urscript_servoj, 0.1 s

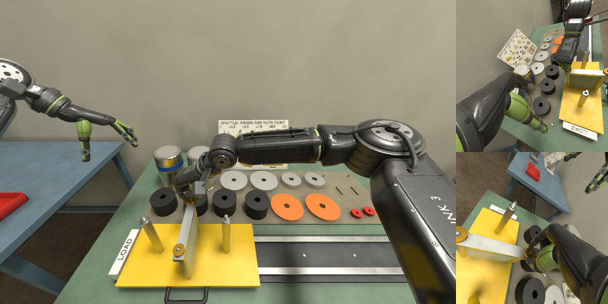R joints 105 14 -101 99 95 -43 13, 419 120 225, 1 1 -100, 28 96 2, 9, tips 9 30 124, 16 64 125, 7 45 63, -10 43 56, -22 41 51. L joints 85 59 -46 76 108 -101 -20, 474 337 374, -19 -15 -97, -64 77 0, 96, tips 15 12 123, 21 -106 124, 4 -106 125, -13 -107 122, -28 -104 102. Torso joints 396. Base. Head 0 34. Camera 111 3 617, 82 0 -57, 0 -100 0
servoj([1.8287, 0.2363, -1.7672, 1.7205, 1.6581, -0.7510, 0.2231]) # right
rq_move(230) # right
set_thumb([0.009, 0.030, 0.124]) # right
set_index([0.016, 0.064, 0.125]) # right
set_middle([0.007, 0.045, 0.063]) # right
set_ring([-0.010, 0.043, 0.056]) # right
set_little([-0.022, 0.041, 0.051]) # right
servoj([1.4873, 1.0215, -0.8046, 1.3310, 1.8815, -1.7685, -0.3442]) # left
rq_move(0) # left
set_thumb([0.015, 0.012, 0.123]) # left
set_index([0.021, -0.106, 0.124]) # left
set_middle([0.004, -0.106, 0.125]) # left
set_ring([-0.013, -0.107, 0.122]) # left
set_little([-0.028, -0.104, 0.102]) # left
set_torso([0.396])
set_base([0.000, 0.000, 0.0000])
set_head([0.0012, 0.5999])

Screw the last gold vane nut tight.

servoj([1.8673, 0.2257, -1.8075, 1.7462, 1.5888, -0.7297, 0.3854]) # right
rq_move(255) # right
set_thumb([0.021, 0.067, 0.108]) # right
set_index([0.022, 0.030, 0.108]) # right
servoj([1.4820, 1.0235, -0.8047, 1.3344, 1.8817, -1.7643, -0.3456]) # left
set_torso([0.397])
set_base([0.000, 0.000, -0.0002])
set_head([0.0029, 0.6003])
